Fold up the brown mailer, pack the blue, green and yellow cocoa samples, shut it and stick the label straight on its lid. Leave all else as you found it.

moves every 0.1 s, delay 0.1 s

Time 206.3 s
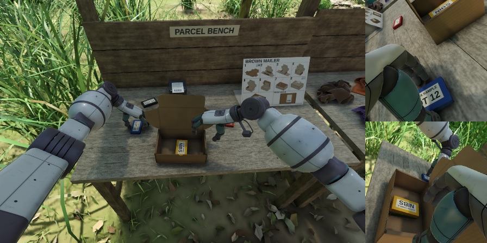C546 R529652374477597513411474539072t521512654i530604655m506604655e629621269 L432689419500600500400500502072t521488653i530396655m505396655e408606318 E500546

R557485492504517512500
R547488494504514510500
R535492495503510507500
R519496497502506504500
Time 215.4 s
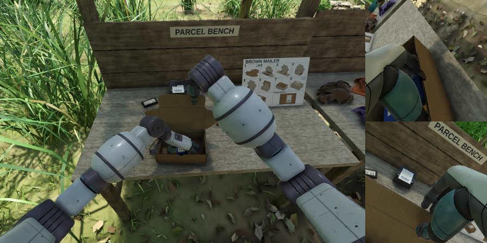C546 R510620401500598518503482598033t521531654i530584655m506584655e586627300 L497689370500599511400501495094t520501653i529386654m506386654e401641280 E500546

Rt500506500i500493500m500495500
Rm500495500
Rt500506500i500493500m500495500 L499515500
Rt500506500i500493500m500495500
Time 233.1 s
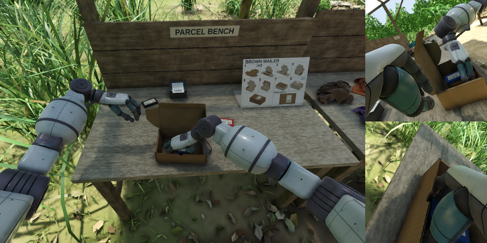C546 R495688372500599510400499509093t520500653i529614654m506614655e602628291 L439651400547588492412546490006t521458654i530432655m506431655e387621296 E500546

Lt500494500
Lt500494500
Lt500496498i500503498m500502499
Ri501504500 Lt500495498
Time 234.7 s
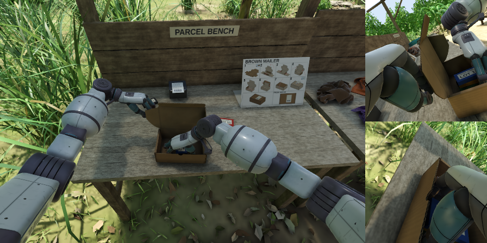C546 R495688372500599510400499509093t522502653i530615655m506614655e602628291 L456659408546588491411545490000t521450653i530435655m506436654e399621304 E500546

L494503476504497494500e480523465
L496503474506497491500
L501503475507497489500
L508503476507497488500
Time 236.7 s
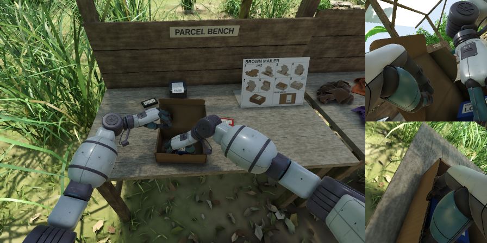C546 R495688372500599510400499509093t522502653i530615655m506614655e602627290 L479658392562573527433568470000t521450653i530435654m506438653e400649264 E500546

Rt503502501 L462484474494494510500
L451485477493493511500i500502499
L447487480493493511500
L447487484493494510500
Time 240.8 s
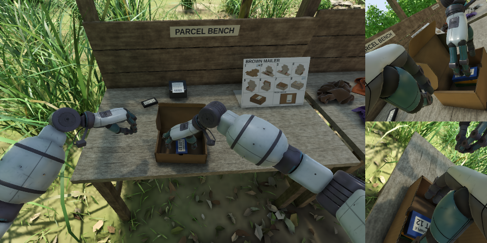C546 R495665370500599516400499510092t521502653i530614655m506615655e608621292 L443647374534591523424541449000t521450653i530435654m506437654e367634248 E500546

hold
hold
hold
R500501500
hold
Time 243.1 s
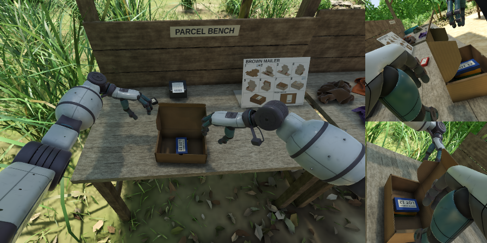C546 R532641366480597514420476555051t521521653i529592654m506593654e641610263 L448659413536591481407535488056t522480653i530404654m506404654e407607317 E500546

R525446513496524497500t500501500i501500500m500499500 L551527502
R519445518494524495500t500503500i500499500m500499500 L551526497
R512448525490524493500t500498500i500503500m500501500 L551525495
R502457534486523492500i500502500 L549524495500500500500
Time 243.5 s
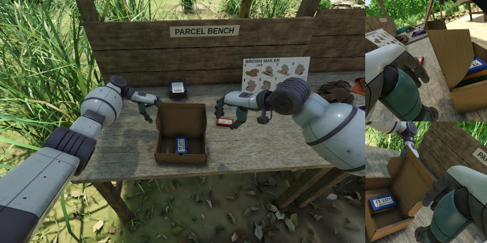C546 R541623371487598513439482577047t521524653i530591655m506592654e642605267 L466668414534591478406533490056t522480653i530404654m506404654e417608320 E500546

R491470542481521491500 L545522495
R480482547478518490500 L538520494
R473488551475516490500 L526517491
R467492551475515490500 L516512489e498515489
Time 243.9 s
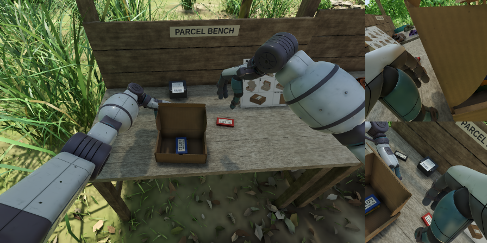C546 R539609387500599487467513594049t521523653i530593655m506593654e619598302 L486678411534591477406533490056t522480653i530404654m506404654e428614318 E500546

R461494549476514491500 L509508489e494514489
R453498540480512492500e427464557 L508508489e496512490
R445502528486508494500e439465543 L508506491
R441505516493504496500e448476529 L507505492
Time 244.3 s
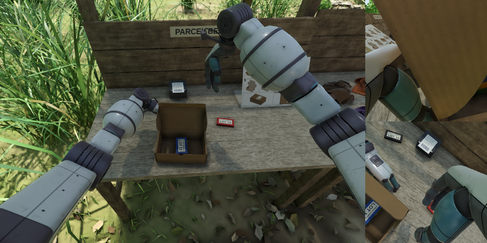C546 R524607404504589455488545588049t521523653i530593655m506593654e592584325 L490682406534591478406533490056t522480653i530404654m506404654e427619313 E500546

R439509506 L504503495
R445514501
R460521500
R477527500
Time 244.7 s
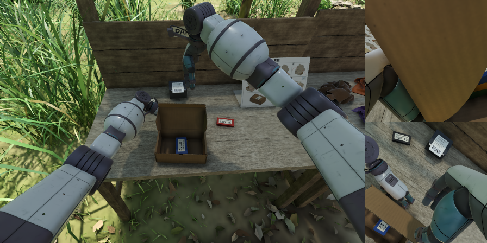C546 R502611407505587452491549587049t521523653i530593655m506593654e576583331 L492683405534591478406533490056t522480653i530404654m506404654e427620313 E500546

R491529500
R499522500
R501511500
L500500499
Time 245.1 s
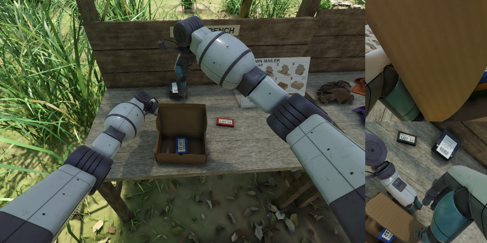C546 R498621407505587452490549587049t521523653i530593655m506593654e574588330 L491683405534591478406533490056t522480653i530404654m506404654e426620313 E500546

hold
hold
hold
hold
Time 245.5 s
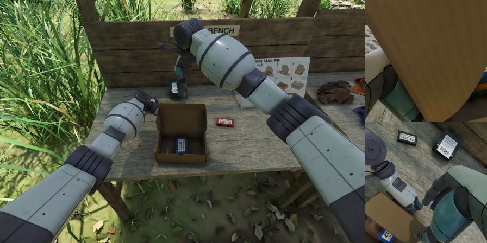C546 R498621407505588452490548587049t521523653i530593655m506593654e574588330 L492683405534591478406533490056t521480653i530404654m506404654e426620313 E500546

hold
R501499500 L500498499
Lt500501500
L500499499
hold
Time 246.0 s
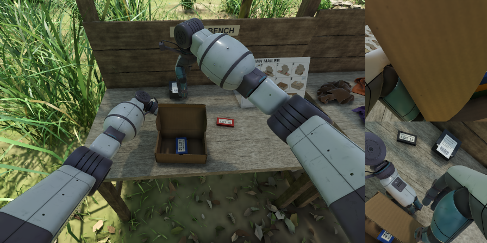C546 R498621407505588452490548587049t521523653i530593655m506593654e574588330 L492682405534591478406533490056t521480653i530404654m506404654e426621312 E500546

hold
R500507495
R499513490
R500515487
R500510488
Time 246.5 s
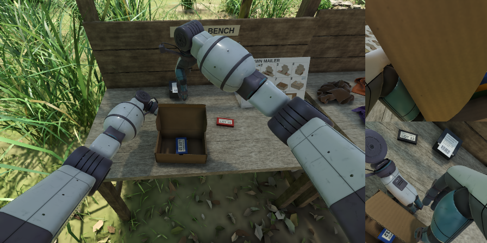C546 R498624405505588452490548587049t521523653i530593655m506593654e576591328 L492682404534591478406533490056t521480653i530404654m506404654e426621312 E500546

R500507488
R499507488
R499505488
R500505488
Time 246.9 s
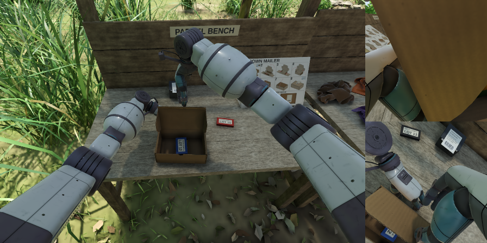C546 R498627401505588452490548587049t521523653i530593655m506593654e578594326 L492682404534591478406533490056t521481653i530404654m506404654e426621312 E500546

R500506488e508504496 Lt500499500
R500506488501500500500
R500504489504500500500
R500503490507500501500
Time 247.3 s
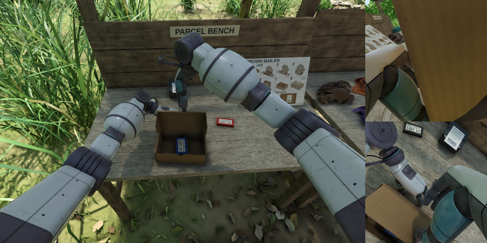C546 R497629395505588453490547588050t521523653i530593655m506593654e582596324 L492682404534591478406533490056t521480653i530404654m506404654e426621312 E500546

R500503492509500501500
R500503493510500501500t500499500
R500504494510500501500
R500504494510500502500
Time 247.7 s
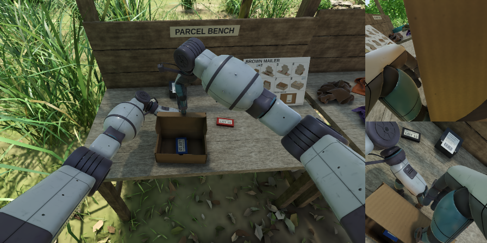C546 R497630393504594465490535593050t522522653i530593655m506593654e588600320 L492682404535591478406533490056t521480653i530404654m506404654e426621312 E500546

R500507495510500502500
R501508497510500501500t500501501
R500510498510500501500
R500511499510500501500t500503500
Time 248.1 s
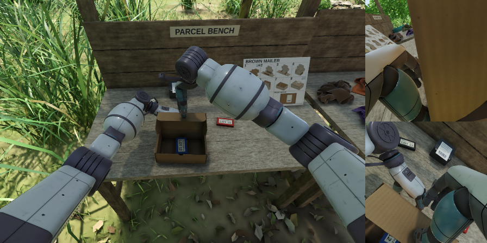C546 R497632392503597478489522597052t522520654i530593655m506593654e592604316 L492682405535591478406533490056t521480653i530404654m506404654e426621312 E500546

R500513499509500501500t500504500
R500514498508500501500
R500515496506500501500t500505499
R501514494505500501500
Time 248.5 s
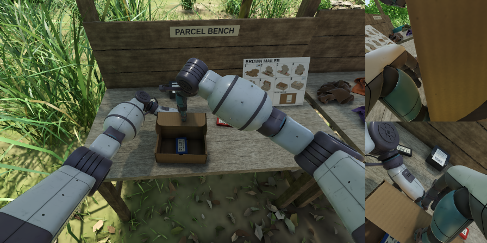C546 R497636391501599488489512599051t521521654i530593655m506593654e595607313 L492682405535591478406533490056t521480653i530404654m506404654e426621312 E500546

R501514493503500503500
R501512492501500506500
R502511493499500509500t501501500
R503510493498501511500e515509484
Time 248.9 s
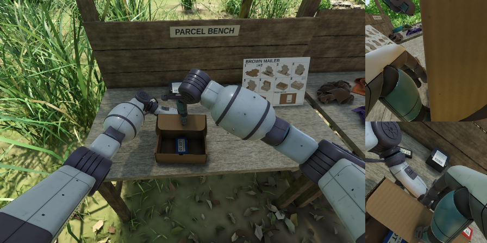C546 R497641388496600492488507599048t520525653i530593655m506593654e600612307 L492682405535591478406533490056t521480653i530404654m506404654e426621312 E500546

R502512491500501511500
R501514488505500509500t501500501
R501517483512500505500
R500518480517500501500t500499501
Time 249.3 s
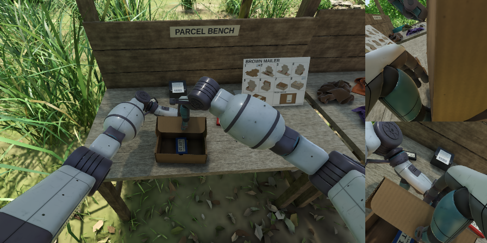C546 R497644385484598493488505599048t522525653i530593655m506593654e605615301 L492682404535591478406533490056t521480653i530404654m506404654e426621312 E500546

R500521480520500499500
R499522482521500499500
R500523484520500499500
R500522486518500499500t499501499
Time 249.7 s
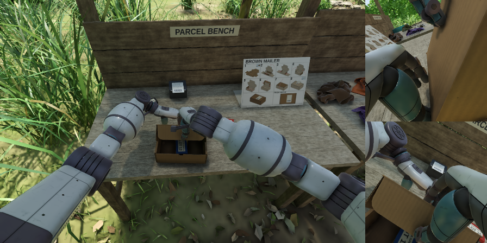C546 R497652378484596521488477596050t522523654i530593655m506593654e611625285 L492682405535591478406533490056t521480653i530404654m506404654e426621312 E500546

R500516491512500499500
Ri500499500
hold
hold
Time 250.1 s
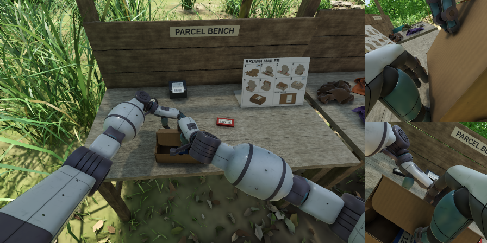C546 R497656375484593534488464592051t522522653i530594655m506593654e612629279 L492682405534591478406533490056t521480653i530404654m506404654e426621313 E500546

hold
hold
R500503502t498503500
R500506502501500499500i500498500
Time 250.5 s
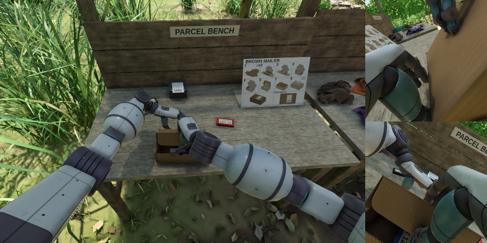C546 R497656375484593534488464592051t522522653i530593655m506593654e612629279 L492682405534591478406533490056t521480653i530404654m506404654e426621312 E500546

R500508503 Lt501500500
R500509503501501498500e498501501
R501508503t499503500 Lt501501500
R501509501502501499500
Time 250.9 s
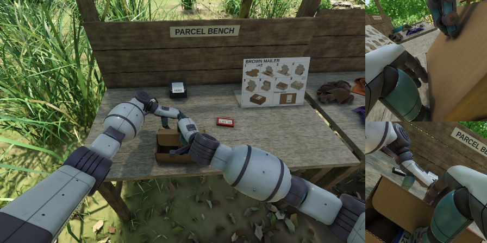C546 R497658375486592536488463592050t521522653i530593655m506593654e611630279 L492682405534591478406533490056t521480653i530404654m506404654e426621312 E500546

R501509499504500499500
R500509497506500499500t499503500
R500508498506500499500
R500509497506500499500t499503500
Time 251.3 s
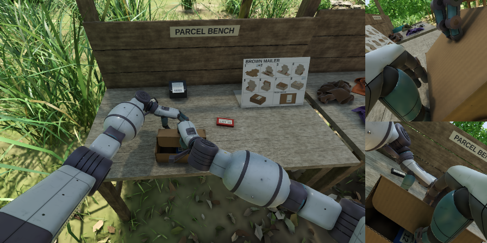C546 R497660374487590542488457589050t521522653i530593655m506593654e611632275 L492682405534591478406533490056t521480653i530404654m506404654e426621312 E500546

R501508497505500499500 Lt502500500
R501508497504501499500t500504499
R500507497504501499500
R500507496
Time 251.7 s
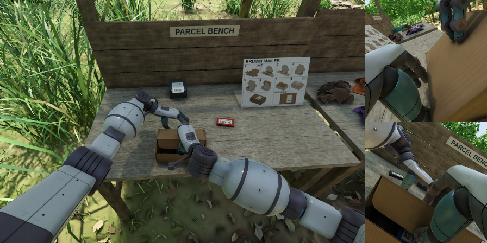C546 R497662373488587548488451586051t521523653i530594655m506594654e611635271 L492682405534591478406533490056t521480653i530404654m506404654e426621312 E500546

R500505496500501499500
R499503495497501498500
R498503495496501497500i500496500
R497501495494502497500i500495500m500497500
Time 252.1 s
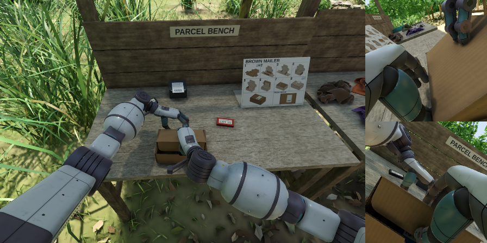C546 R497663371490588546488453587053t521522653i530596655m506595655e610636271 L492682405534591478406533490056t522480653i530404654m506404654e426621312 E500546

R497500495491503497500t500504500 Lt499500500
R497499496489503496500i500494499e491495517
R497500498488502496500i500494499m501496499
R498501499488501497500i500494499m501495499
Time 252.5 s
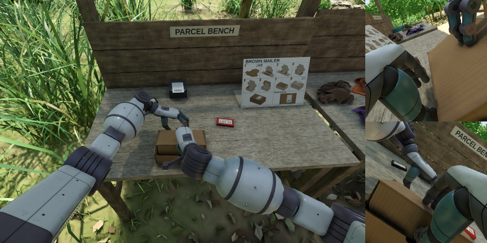C546 R496664369496594535489465593053t521522653i530594655m506595655e606634277 L492682405534591478406533490056t522480653i530404654m506404654e426621313 E500546

R499503498487500498500i500494499
R500504499487500499500t501506500m500494499
R500503500488500499500t501506499m500494498
R500504500488500499500
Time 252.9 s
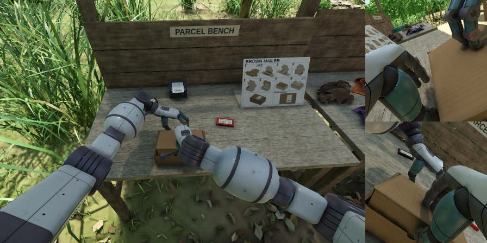C546 R496665368498598519489481597050t521522654i530591654m506594655e604633281 L492682405534591478406533490056t522480653i530404654m506404654e426621313 E500546

R500504500487500498500t500506499i500497500
R500503501487500498500i500498499
R500504502487500498500m500501501e492493516
R500505502488500499500m500503501
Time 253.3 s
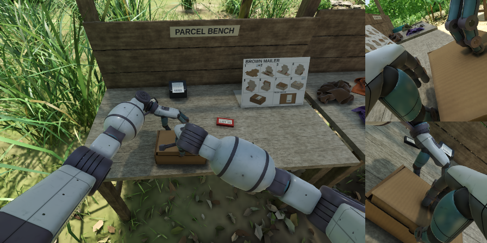C546 R496666367500600502489498599044t522526653i530591654m506590653e601631286 L492682405534591478406533490056t522480653i530404654m506404654e426621313 E500546

R499504502489500499500t500501500i500499500
R499503501490500499500t500497501m500503501
R500503501491500499500t500496501i500500501
R500502502493500499500t500496500i500501501
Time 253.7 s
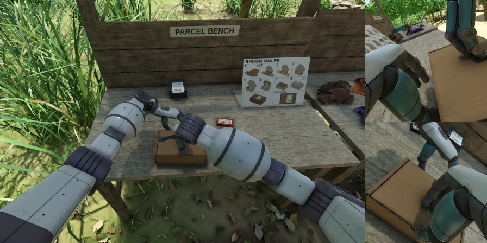C546 R496667367501599489489511599046t521525653i530591654m506593654e598630291 L492682405534591478406533490056t522480653i530404654m506404654e426621312 E500546

R500503502493500499500
R500503502493500499500i499502501
R500503502493500499500
R500503501495500499500
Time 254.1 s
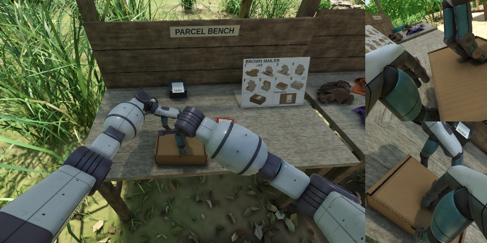C546 R495668368502598480489520597049t521523653i529590655m506593655e595629294 L492682405534591478406533490056t522480653i530404654m506404654e426621313 E500546

Ri500503500
Ri500504500
Ri501504500
Ri501505500
R501502499t500502501i501500501m500497500 L499498502t500498500i500502500m500502500
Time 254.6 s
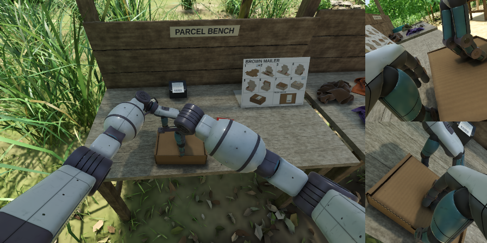C546 R495668368502598478489522597049t521523653i530591654m506593655e594628294 L492682405534591478406533490056t522480653i530404654m506404654e426621313 E500546

R501494500t500503500i500499500m500499500 L494493507t500494500i500506500m500506500
R501485501t501510499i500494500m500497499 L488486511t500491500i500509500m500509500
R501476505502500500500t501518496i500488497m500494498 L482480512t500489500i500511500m500511500
R502473511506500500500t500499500i500501500m500499500 L476478508t500489500i500511500m500511500
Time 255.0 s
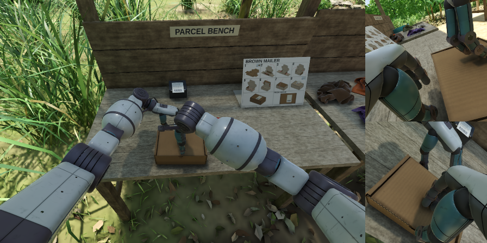C546 R496662368502598479489521597036t522532652i530586654m506590654e595627295 L488677408535591478406533490040t522472653i530412654m506412654e425617315 E500546

R507475525515500501500t499494501i500504501e512490504 L464476500500500500500t500490500i500511500m500511500
R511477539523501502500e517491499 L454473495t500492500i500504500m500505500
R515479548528501503500e519495494 L449470491t500497500i500504500m500504500
R515482553529501503500e515499491 L450470487501500501500t499500500i500499500m500501500
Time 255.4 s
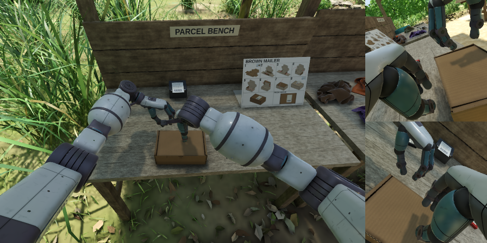C546 R499652383500600505490495599043t521526653i530590655m506590654e600624296 L471666407534591479406533490021t522462653i530421654m506422654e412617312 E500546

R516489556529501503500e512502489 L454472476503501505500t500498499i500503499m500502499
R515496557528501503500e506505490 L463474465505503509500t500498500i500501500m500501500
R515503556525501502500e500508491 L477479454507504513500t500496499i500502500m500501500
R514510554522501502500e493511493 L489486447509504516500t500493498i500504499m500502499
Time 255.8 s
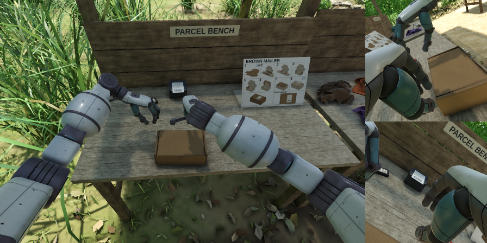C546 R506649407498591540492460591044t521526653i530590655m506590654e603625293 L455656395523596485403522495017t522461653i530423654m506423654e393621299 E500546

R514516555519501502500e486513496 L496490444510504517500t499500500i500500501m500499500
R514520557518501502500e480514498 L498491447509504516500t500502501i500499501
R514524558518501502500e472516500 L499494455507504513500i500498501m500499501
R513524558518500502500 L499495468505503510500
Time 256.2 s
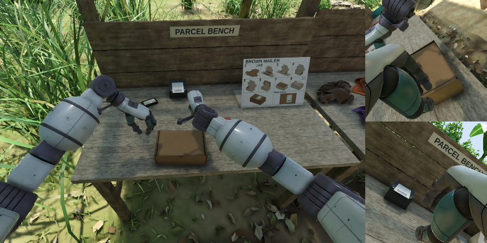C546 R510654427496581559494441581044t521526653i530590655m506590654e598628293 L453653376502600497400502501017t521460653i530423655m506423654e380623287 E500546

R513523555517500502500 L500498483
R511523550515500501500e457512507 L501501494
R509520540512501501500e462506510 L500501500499500500500
R507513532510501501500 L500499501500500500500
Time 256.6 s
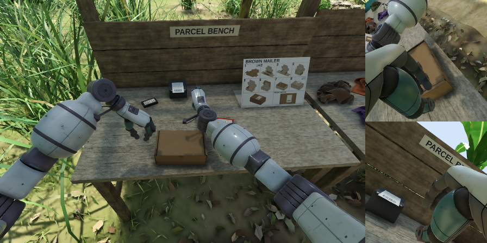C546 R516662451495565576496424565044t521526653i530590655m506590654e580633296 L453652370496600500400496503018t521461653i530423655m506423655e375622281 E500546

R503510517 L500500500
hold
hold
hold
